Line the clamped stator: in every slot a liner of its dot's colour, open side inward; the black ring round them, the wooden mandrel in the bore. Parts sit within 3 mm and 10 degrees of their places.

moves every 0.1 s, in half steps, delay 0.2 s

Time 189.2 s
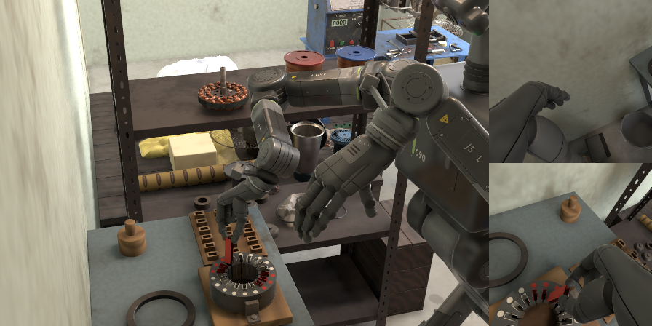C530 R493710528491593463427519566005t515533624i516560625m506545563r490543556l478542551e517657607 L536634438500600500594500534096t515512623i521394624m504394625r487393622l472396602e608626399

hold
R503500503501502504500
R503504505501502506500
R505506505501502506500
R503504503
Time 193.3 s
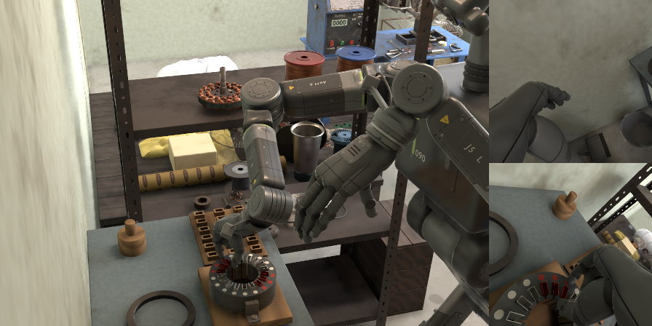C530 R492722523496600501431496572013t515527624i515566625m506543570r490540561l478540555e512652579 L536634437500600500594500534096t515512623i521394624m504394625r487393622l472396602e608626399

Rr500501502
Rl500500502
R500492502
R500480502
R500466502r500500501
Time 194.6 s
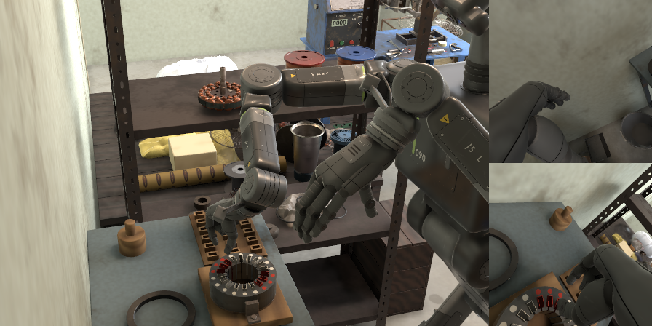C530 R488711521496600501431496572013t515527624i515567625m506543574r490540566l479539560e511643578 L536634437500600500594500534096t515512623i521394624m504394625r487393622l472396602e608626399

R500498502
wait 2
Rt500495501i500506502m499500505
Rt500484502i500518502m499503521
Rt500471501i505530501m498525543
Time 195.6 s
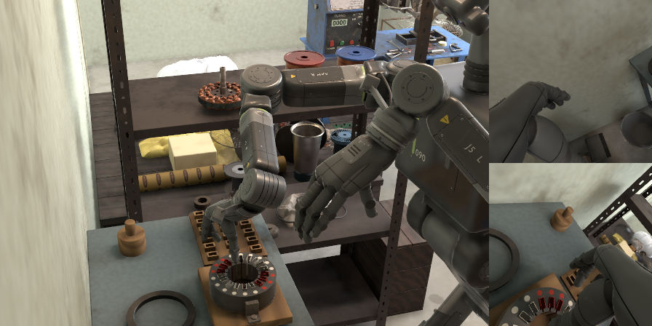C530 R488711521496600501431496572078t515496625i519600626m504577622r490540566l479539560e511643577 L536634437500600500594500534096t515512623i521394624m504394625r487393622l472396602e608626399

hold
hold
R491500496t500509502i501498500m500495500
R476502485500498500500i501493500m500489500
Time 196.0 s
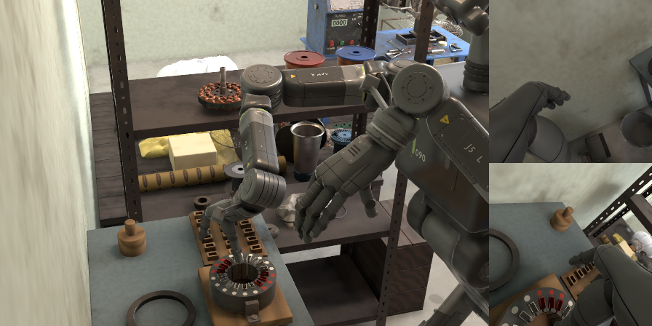C530 R488711521496600501431496572096t515488623i523601626m506606625r490540566l479539560e511643577 L536634437500600500594500534096t515512623i521394624m504394625r487393622l472396602e608626399

R456504471500484500500t500508501i501493499m500489500
R439506457500466498500t500504500m500495500
R417510443500450498500t500503500i500500499m500497500
R405514434499442496500t500501500i499500500e505502466
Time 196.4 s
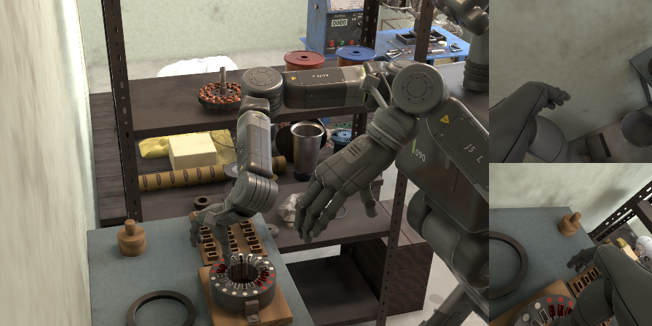C530 R482712516496600501426496567082t515497625i524593626m506595625r490540566l479539560e511643575 L536634437500600500594500534096t515512623i521394624m504394625r487393622l472396602e608626399

R406526437500440498500t500505501i500497501m500496500r500500498l500500499e506510464
R420540446500444498500t500499500i500499500m501500500r500500499l500501500
R446556463498450500500t500503500i500498500m500498500l500500499
R466566479498458500500t500507500i500497500m500497500r500500498l500500498
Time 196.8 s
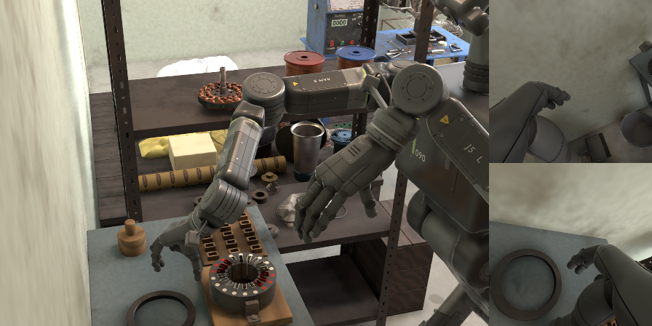C530 R464717504499600501406499535076t515501625i524592626m506592625r490540566l479539559e512645568 L536634437500600500594500534096t515512623i521394624m504394625r487393622l472396602e608626399

R481560490498472500500t501509501m500495500r500500497l501500497
R488548494498486500500t500497499i500503500m500502500r500500501l500500501
R493532497t500494499
R498520498
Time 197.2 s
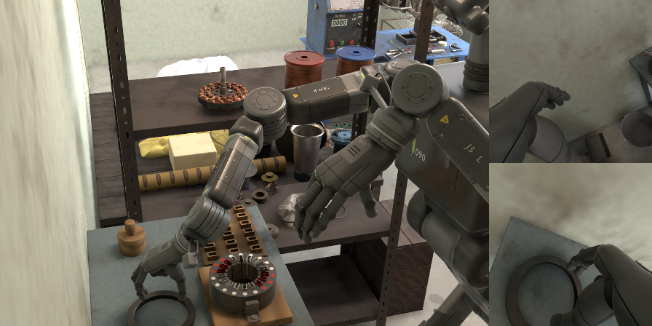C530 R457729499500600501401500511067t515507626i524589626m506589625r490540563l479539557e514652565 L536634437500600500594500534096t515512623i521394624m504394625r487393622l472396602e608626399

R500508500
hold
R501500504500500500500
hold
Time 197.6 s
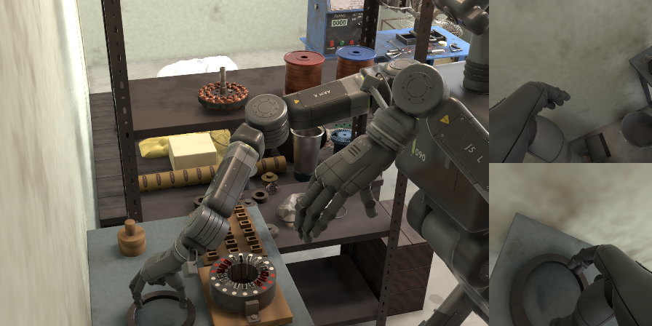C530 R456733499500600500400500510077t515501624i524593626m506593625r490540566l479539559e514656563 L536634437500600500594500534096t515512623i521394624m504394625r487393622l472396602e608626399

R500498502
hold
R500504502
R500518502
R502528502
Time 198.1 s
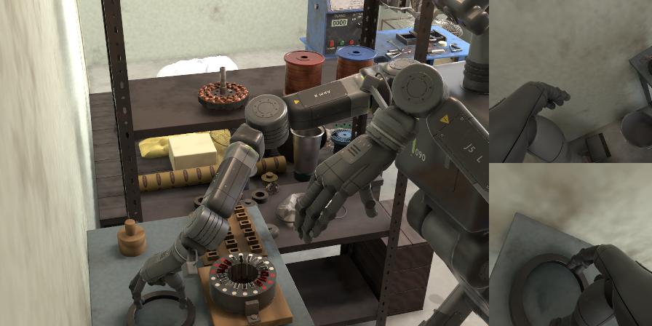C530 R456733499500600500400500510078t515501624i524593626m506593625r490540566l479539559e515656563 L536634437500600500594500534096t515512623i521394624m504394625r487393622l472396602e608626399

R502530502
R500524502
R500516502e502506491
R502506502t500494500i500506500m500506500
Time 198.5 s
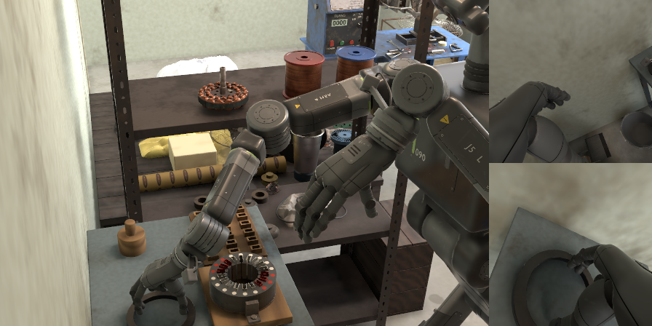C530 R456738499500600500400500510078t515501624i524593626m506593625r490540566l479539559e516659562 L536634437500600500594500534096t515512623i521394624m504394625r487393622l472396602e608626399

Rt500489499i500510499m500512500
R504498501t500488499i500511499m500514500
R505498503t501489498
Rt501486496i500507498m500512499
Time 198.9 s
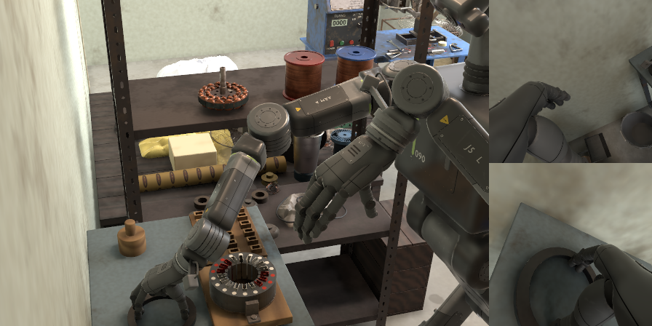C530 R456740498500600500400500510086t515497625i524599626m506597626r490540566l479539559e516660561 L536634437500600500594500534096t515512623i521394624m504394625r487393622l472396602e608626399

R505498503t501483495i500507498m500512498
R505500503t501481494i500507498m500513498
R507500503t501478493i500508497m500514497
Rt500476492m500515497
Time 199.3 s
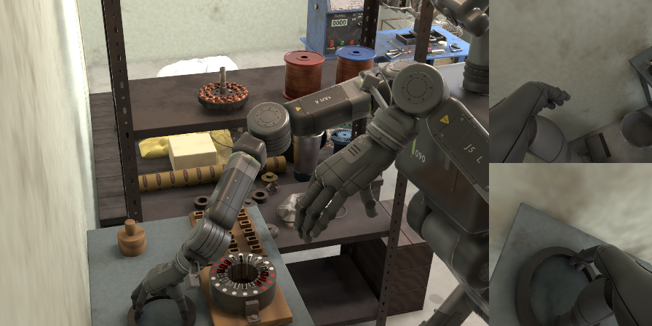C530 R457740498500600500400500510087t515500626i523602625m507600627r490540566l479539559e516660561 L536634437500600500594500534096t515512623i521394624m504394625r487393622l472396602e608626399

Rt500474491i501509496m499516496
Rt501473490i501510496m499517496
Rt501472490i501512495m499519495
Rt503471489m499520495
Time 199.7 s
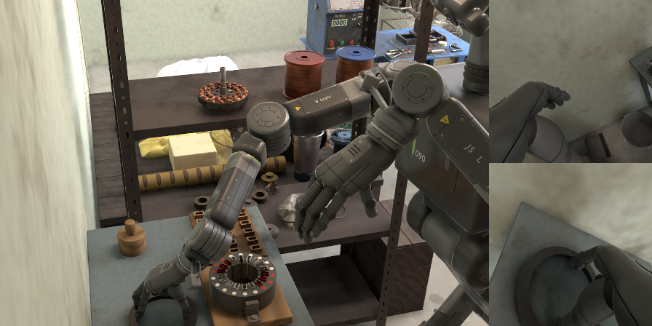C530 R458740498500600500400500510086t515499625i523601626m507600627r490540566l479539559e516660561 L536634437500600500594500534096t515512623i521394624m504394625r487393622l472396602e608626399

R500498502t504471489i501514494m499522494
R500490502t504470488m499523494
R500476502t503468488i501515494m499524494
R500450502t502467487i501516493m498525493
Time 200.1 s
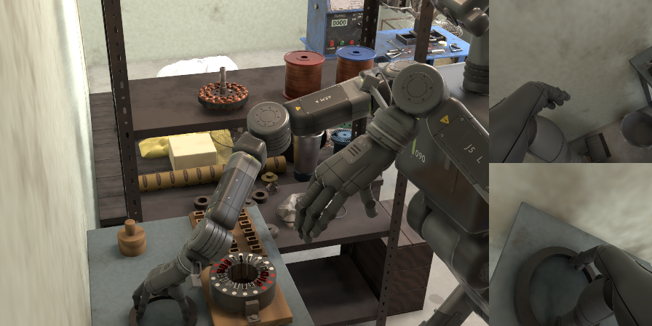C530 R458740498500600500400500510087t517499625i523601626m507600626r490540566l479539559e516660561 L536634437500600500594500534096t515512623i521394624m504394625r487393622l472396602e608626399

R502426502t502466486i501517493m498526493
R507398505500500498500t500465484m498526492e485440524
R514382509499500496500t500463483i502517492m498527492e486426530
R548400522499500494500t500462482i502518492m498528491
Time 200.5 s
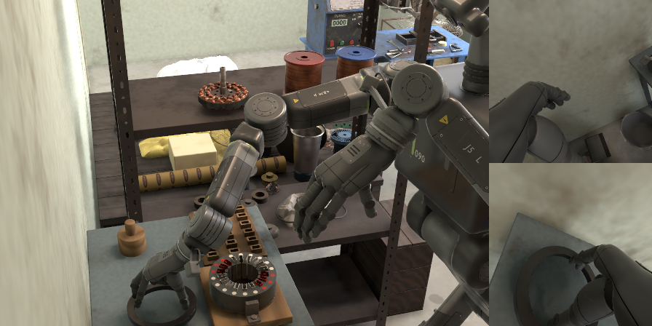C530 R458730498500600500400500510087t517500626i523602625m507601626r490540566l479539559e514655564 L536634437500600500594500534096t515512623i521394624m504394625r487393622l472396602e608626399

R588438535499500494500t500461482m498528491
R613476546501500494500t501460481i502519491m498529490e493472567
R614490548501500494500m498529490e497478558
R604498544501500494500m497529490
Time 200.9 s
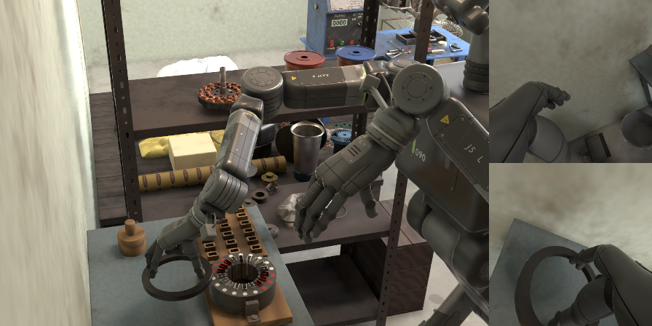C530 R470713503503600499401503510088t515500626i523603625m507603626r490540566l479539559e511643574 L536634437500600500594500534096t515512623i521394624m504394625r487393622l472396602e608626399

R595498540501500494500t502458480i502518491m497529490
R582502535501500494500t502457480i502519491m497530490
R570502529i503519490m497531489
R554510521499500496500t503456479e500500510
